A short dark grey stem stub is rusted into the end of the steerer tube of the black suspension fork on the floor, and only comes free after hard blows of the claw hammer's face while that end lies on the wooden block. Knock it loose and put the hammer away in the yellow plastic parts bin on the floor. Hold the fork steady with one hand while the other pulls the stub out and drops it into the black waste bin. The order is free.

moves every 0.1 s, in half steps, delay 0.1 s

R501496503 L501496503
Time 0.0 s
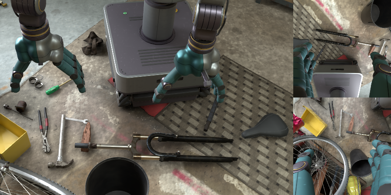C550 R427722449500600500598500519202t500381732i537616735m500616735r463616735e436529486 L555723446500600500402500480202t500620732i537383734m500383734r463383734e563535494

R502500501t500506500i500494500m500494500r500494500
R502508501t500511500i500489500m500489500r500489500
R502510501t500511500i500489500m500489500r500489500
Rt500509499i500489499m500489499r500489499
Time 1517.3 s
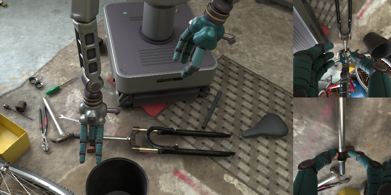C550 R460835466498599485501485401041t500464732i537665706m500533734r463660710e461640504 L556723484472596494493492401059t500545732i537458735m500458735r463459735e601530495

Rr500504496
R500488504t500498500m500502500r500504496
R500470506r500504496
R500450506498500499500r500504496
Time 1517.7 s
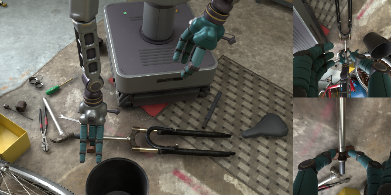C550 R460834467498599485501485401042t500464732i537664707m500534734r463659712e460639503 L556723484472596494493492401059t500545732i537458735m500458735r463459735e601530495

R499436508r500504496
R502432512r500504496
R502434512r500504496
R500442511r500504496
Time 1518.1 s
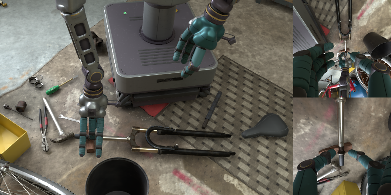C550 R460822468497599483501483401044t500463732i537664707m500535735r463656714e447628500 L556723484472596495493492401059t500545732i537458735m500458735r463459735e602530495

R500452511r500509492
R499464508e482472491
R500480504r500509492e493486495
Rr500506494e506498496
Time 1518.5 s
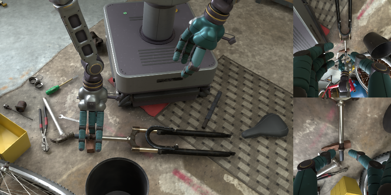C550 R460813470498599484501484401044t500462732i537664707m500535735r463660711e440619497 L556723484472596495493492401059t500545732i537458735m500458735r463459735e602530495

Rr500506495
hold
R498494504t500502500m500498500r500505496
R488488514500504500500t500503499i500499501m500496499r500501499
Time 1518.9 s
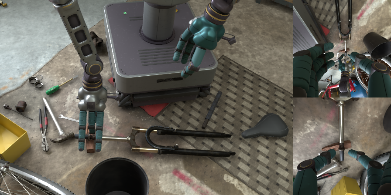C550 R460813470498599484501484401044t500462732i537664707m500535735r463663708e440619497 L556723484472596494493492401059t500545732i537458735m500458735r463459735e602530495

R474480531501508498500t500502500i500499500m500499500r500500499
R456470549501512498500m500499500
R444466563501516498500i500501499r500501499
R437468569502520496500i500506494
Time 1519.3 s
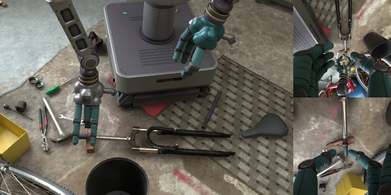C550 R454809477497599485495485401040t500464732i537658712m500533734r463663707e432616500 L556723484472596495493492401059t500545732i537458735m500458735r463459735e601530495

R432474572503524497500i500506494
R427482567503528497500i500505495e425488556
R425490567503532497500i500504496e432494561
R420496564504534495500i500504496e438498561
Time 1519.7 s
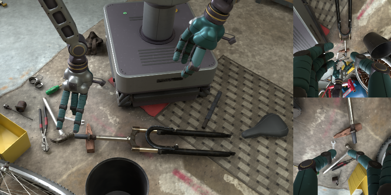C550 R440805490496599487477487404040t500464732i537659711m500533734r463664706e415612510 L556723484472596494493492401059t500545732i537458735m500458735r463459735e602530495

R423500561504536495500e448500559
R419504560503536497500i500504496e453502556
R419504560503536497500i500504496e458502554
R417502561503536497500i500504496e461500553
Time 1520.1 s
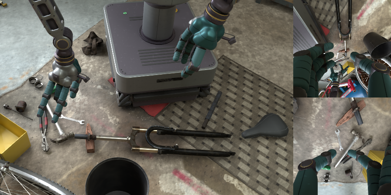C550 R424806503496599491453490412040t500464732i537657713m500533734r463664707e403611522 L556723484472596494493492401059t500545732i537458735m500458735r463459735e602530495

R421502561503536497500i500504497e466500551
R424506560505534498500i500509492e473504545
R423512557505532498500e480510537
R424524553503530497500i500506494e493520527
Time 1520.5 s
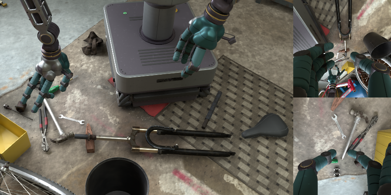C550 R408808515496600495432494427040t500465732i537659712m500533734r463664707e396611533 L556723484472596494493492401059t500545732i537458735m500458735r463459735e602530495

R428536548503528499500i500506494e508534518
R438548541503522499500i500506494
R444556536502518501500i500504496
R452556528501514503500
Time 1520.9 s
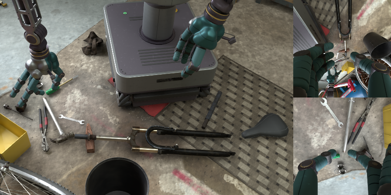C550 R394816524499600497420498441040t500465732i537659711m500533734r463664707e396617538 L556723484472596494493492401059t500545732i537458735m500458735r463459735e602530496

R460550525503512503500i500504496
R468540519502510505500i500504496
R476530512500506504500i500504496
R485516509i500504496
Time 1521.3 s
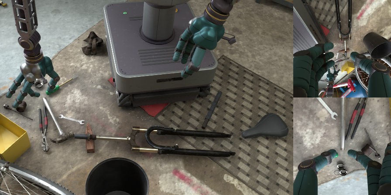C550 R386827529499600499415499448040t500465732i537656714m500533734r463664707e405629536 L556723484472596494493492401059t500545732i537458735m500458735r463459735e602530495

Ri500509492
R501498503500500504500
R502496501i500509492
Ri500506494
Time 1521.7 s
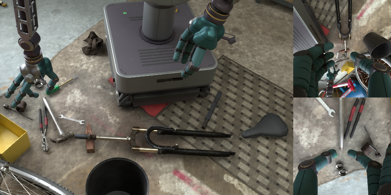C550 R384828529498600499414498448040t500465732i537659711m500533734r463664707e407632537 L556723484472596494493492401059t500545732i537458735m500458735r463459735e602530495

R502504501t500501500
R500520500t500504499i500503497m500495499r500498502
R500534500500498500500t500502500i500505495m500499500r500501500
R496540498t500503499m500497499r500499500
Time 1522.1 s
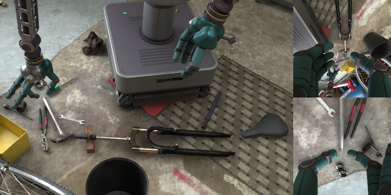C550 R385831529498600499414498448036t500466732i537658712m500531734r463664707e410635537 L556723484472596494493492401059t500545732i537458735m500458735r463459735e602530495

R496540498498498504500t500507498i500502498m500492498r500495504
R498540499t500501500i500507494m500500501r500500499
R498534499t500503499i500505496m500496499r500503497
R498526499t500497501i500506494m500504501r500509492
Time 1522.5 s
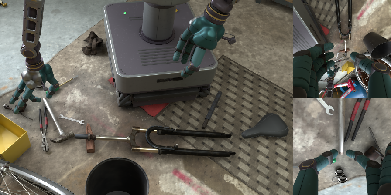C550 R384840528499600499415499447029t500470731i537659712m500527734r463656714e421647540 L556723484472596494493492401059t500545732i537458735m500458735r463459735e602530495

R498516499t500498501i500504496
Ri500503497m500503501r500504496
Rr500506494
Rr500506494
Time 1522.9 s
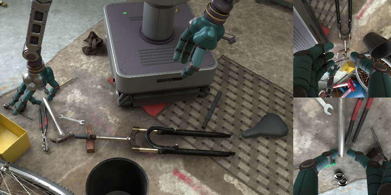C550 R385843528498600499415498447033t500468732i537664707m500529734r463658713e427654544 L556723484472596494493492401059t500545732i537458735m500458735r463459735e602530496

Rr500507494
Rt500499500
Rr500506494
Rt500502500m500499500r500503497
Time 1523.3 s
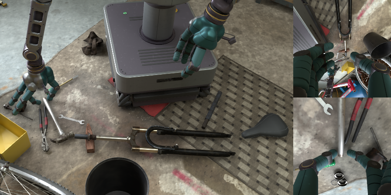C550 R384843528498600498415497447034t500468732i537664706m500530734r463662709e427653544 L556723484472596494493492401059t500545732i537458735m500458735r463459735e602530496

Rt500505500m500496500
hold
Rt500505500m500496500
Rt500505500m500496501
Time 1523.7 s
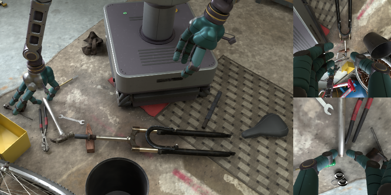C550 R385843528498600498415497447029t500469732i537664706m500526734r463660710e426653544 L556723484472596494493492401059t500545732i537458735m500458735r463459735e602530495

Rt500506500m500496501
Rt500506500m500495500
Rt500506500m500494500
Rt500507499m500494499
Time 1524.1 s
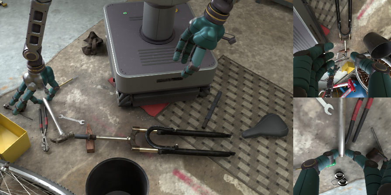C550 R385843528498600499415498447021t500472733i537664706m500522735r463660710e426653544 L556723484472596494493492401059t500545732i537458735m500458735r463459735e602530495

Rt500507499m500495500
Rt500505498i500499501m500495498
Rt500512495i500493506m500485493r500499500
Rt500519492i500490508m500475488r500495504
Rt500521491i500490508m500472487r500491507
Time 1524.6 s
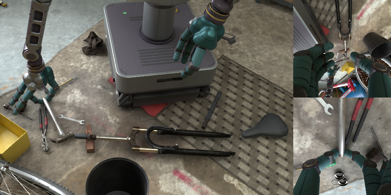C550 R385843528498600499415498447016t500474733i537663708m500518734r463659711e426653544 L556723484472596494493492401059t500545732i537458735m500458735r463459735e602530495

Ri500490508r500492506
Ri500490507r500494504
Ri500489507r500496503
Ri500489507r500497502
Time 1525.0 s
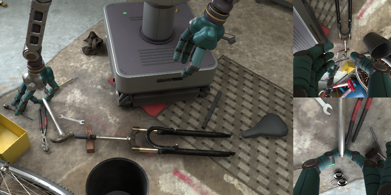C550 R384843528497600498415497447014t500476732i537650718m500518734r463645722e426653544 L556723484472596494493492401059t500545732i537458735m500458735r463459735e602530495

Ri500489507
Ri500489506
Ri500489506r500498501
R502492501502500501500i500490505r500497502
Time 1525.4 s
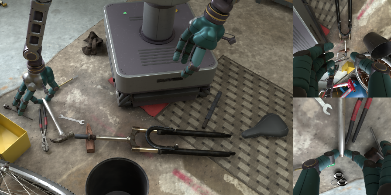C550 R384843528497600498415497447013t500476732i537636726m500518734r463643724e426653544 L556723484472596494493492401059t500545732i537458735m500458735r463459735e602530495

R502488501504500502500i500491504r500496502
R503484499503500503500
R503480499505500504500
R503474499507500503500r500495503
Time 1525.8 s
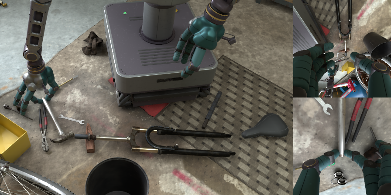C550 R384842528496600500415497447013t500476732i537625732m500518734r463639726e426652541 L556723484472596494493492401059t500545732i537458735m500458735r463459735e602530495

R502470496509498504500r500494503
R503470499509500504500
R503472499508500506500
R500480500r500496502
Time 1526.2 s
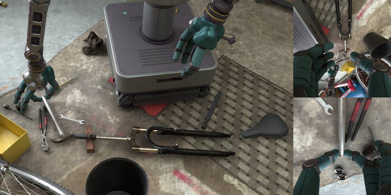C550 R385838528493600504415496447013t500476732i537624732m500518734r463633729e426646532 L556723484472596494493492401059t500545732i537458735m500458735r463459735e602530495

R499486502
R499492502503500499500r500495502
hold
hold
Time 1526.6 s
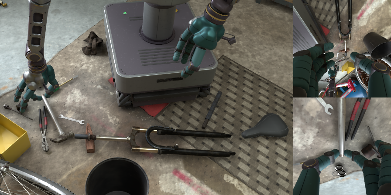C550 R385836528491599507415496447013t500476732i537624732m500518734r463629731e427644528 L556723484472596494493492401059t500545732i537458735m500458735r463459735e602530495

Rr500497501
hold
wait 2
R503494499
hold
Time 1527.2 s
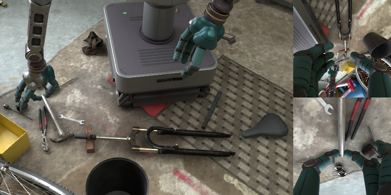C550 R385836528492599507415497447013t500476732i537624732m500518734r463625732e428644528 L556723484472596494493492401059t500545732i537458735m500458735r463459735e602530496

hold
hold
R517486507504508502500
R534480516506514502500
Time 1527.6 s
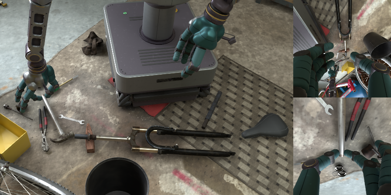C550 R385836527492599508415497447013t500476732i537624732m500518734r463625732e428644528 L556723484472596494493492401059t500545732i537458735m500458735r463459735e602530495

R546476519507520505500
R549480522506522502500
R550484520506522502500
R550488520504522500500
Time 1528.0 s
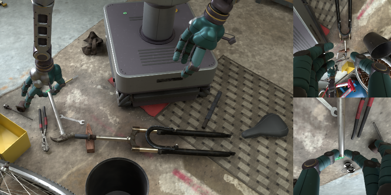C550 R394833531490599512408496460013t500476732i537624732m500518734r463625732e429639520 L556723484472596494493492401059t500545732i537458735m500458735r463459735e602530495

R554490520505522498500
R551490517503522499500
R555492514503524499500
R553494513501524498500
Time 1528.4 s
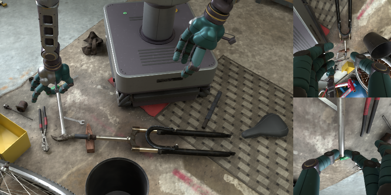C550 R404832535491598515403496475013t500476732i537624732m500518734r463625732e432637516 L556723484472596494493492401059t500545732i537458735m500458735r463459735e602530495

R554494511501522498500
R552494510501522498500
R555496508501524498500
R554496505501522498500
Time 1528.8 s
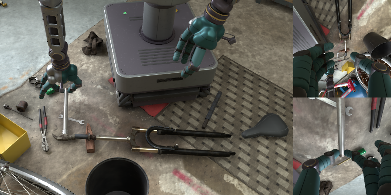C550 R415831537494598517400496491013t500476732i537624732m500518734r463625732e433636514 L556723484472596494493492401059t500545732i537458735m500458735r463459735e602530495

R557496504501522498500
R556494501499522497500
R556494499499524497500
R553496498500524500500
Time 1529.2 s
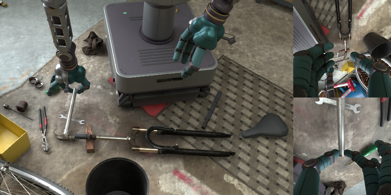C550 R426831537498598518400496508013t500476732i537624732m500518734r463625732e434635513 L556723484472596494493492401059t500545732i537458735m500458735r463459735e602530495

R555498497498522499500
R555498497499522497500
R550498503499520497500e475504524
R549498507496518498500e463508539
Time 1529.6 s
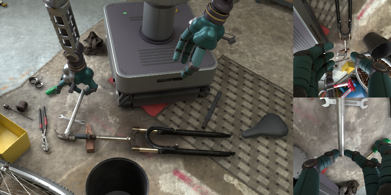C550 R438832536501598517403496523013t500476732i537624732m500518734r463625732e433635513 L556723484472596494493492401059t500545732i537458735m500458735r463459735e602530495

R539500527496514498500e442514563
R533504535494508498500
R523506544494504498500
R519504544494502500500
